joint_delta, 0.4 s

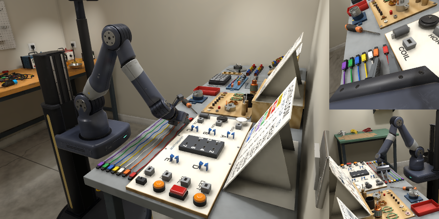R joints -3 40 104 75 57 44, 469 200 17, 11 81 -57, 99 -14 0, 24. Torso joints 440. Base. Camera 924 -781 511, -46 81 -37, 88 48 -6

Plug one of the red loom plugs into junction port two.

R501501497497501503500 B500500500
